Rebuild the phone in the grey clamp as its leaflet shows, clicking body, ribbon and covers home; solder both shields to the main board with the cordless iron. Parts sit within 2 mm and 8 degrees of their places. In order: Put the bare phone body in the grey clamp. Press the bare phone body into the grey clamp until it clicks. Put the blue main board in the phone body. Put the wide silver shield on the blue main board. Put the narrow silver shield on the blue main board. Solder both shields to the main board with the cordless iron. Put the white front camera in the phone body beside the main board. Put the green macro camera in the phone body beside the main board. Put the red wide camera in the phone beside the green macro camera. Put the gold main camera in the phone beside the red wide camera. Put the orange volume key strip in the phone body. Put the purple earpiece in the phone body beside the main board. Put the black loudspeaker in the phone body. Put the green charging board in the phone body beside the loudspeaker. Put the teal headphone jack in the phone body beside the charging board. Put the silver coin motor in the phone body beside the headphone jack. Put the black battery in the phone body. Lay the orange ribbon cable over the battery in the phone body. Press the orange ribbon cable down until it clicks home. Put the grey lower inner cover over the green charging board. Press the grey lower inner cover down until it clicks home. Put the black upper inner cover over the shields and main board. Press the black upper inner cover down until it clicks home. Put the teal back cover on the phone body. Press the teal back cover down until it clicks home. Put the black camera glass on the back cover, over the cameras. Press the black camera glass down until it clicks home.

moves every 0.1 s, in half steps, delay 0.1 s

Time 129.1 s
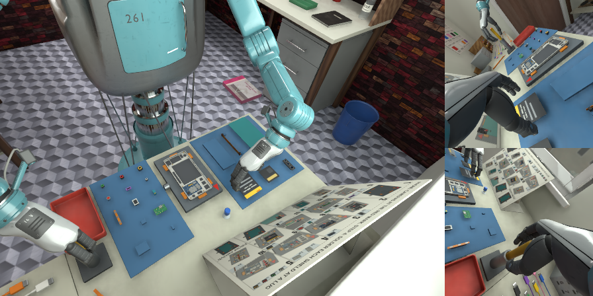C552 R440632287500600500591500460039t515520624i524574625m506574625e363583341 L532650344500600499575500566081t515501624i521406625m504406625e538597427

Rt500503500i500498500m500498500
Rt500505500i500496500m500496500
Ri500496500m500496500
Rt500504500i500496500m500496500
Rt500504500i500496500m500496500
Rt500504500i500496500m500496500
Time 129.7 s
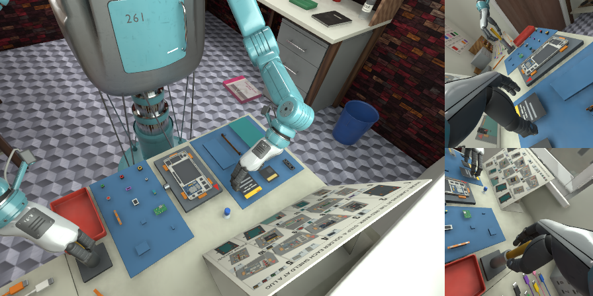C552 R440632287500600500591500460029t515525624i524569625m506570625e363583341 L532650344500600499575500566081t515501624i521406625m504406625e538597427

Rt500504500i500496500m500496500
Rt500504500i500496500m500496500
Rt500504500i500496500m500496500
Rt500504500i500496500m500496500
Rt500504500i500495500m500496500
